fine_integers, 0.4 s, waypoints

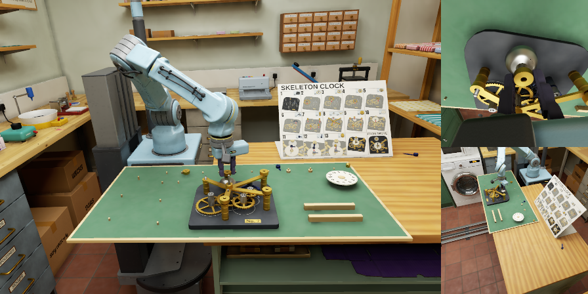R 322 -431 81, 1 1 -100, 93 36 1, 24. Base. Camera 364 -1211 482, -6 92 -38, 100 4 -5
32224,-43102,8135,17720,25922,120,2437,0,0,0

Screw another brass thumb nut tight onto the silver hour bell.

32110,-41918,8021,26850,16389,85,1688,-5,-8,1
